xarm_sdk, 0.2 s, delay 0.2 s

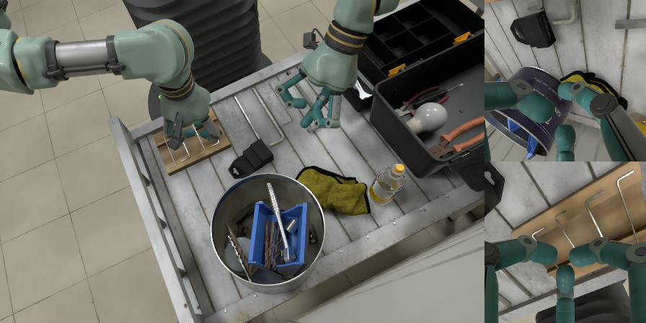R 463 -136 48, 0 0 -100, -87 -48 0, 13, tips 0 -17 131, 11 7 130, -12 7 130. L 582 50 106, 17 -47 -87, -29 82 -50, 10, tips 0 0 147, 17 -10 108, -16 -9 108. Base. Camera 858 -147 643, -43 9 -90, 44 89 -12
right.set_servo_cartesian([463.4, -136.3, 48.2, 179.9, -0.3, -61.0])
right.set_gripper_position(78)
right.move_thumb(0.0, -17.0, 130.9)
right.move_index(11.3, 6.6, 130.3)
right.move_middle(-11.6, 6.8, 130.3)
left.set_servo_cartesian([581.8, 50.0, 105.9, -150.0, -0.1, -160.5])
left.set_gripper_position(58)
left.move_thumb(0.0, 0.2, 146.7)
left.move_index(16.7, -9.8, 108.2)
left.move_middle(-16.4, -9.5, 108.2)
base.move(0.0, 0.0, 0.0)

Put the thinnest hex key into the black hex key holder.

right.set_servo_cartesian([464.8, -138.8, 13.5, 180.3, 0.0, -61.5])
right.set_gripper_position(111)
right.move_thumb(0.0, -17.3, 132.7)
right.move_index(14.8, 8.6, 132.2)
right.move_middle(-15.0, 8.8, 132.2)
left.set_servo_cartesian([581.8, 50.1, 105.9, -150.0, -0.1, -160.5])
left.move_thumb(0.0, 0.7, 147.5)
left.move_index(17.0, -9.8, 108.2)
left.move_middle(-16.4, -9.6, 107.8)
base.move(0.1, 0.1, 0.0)
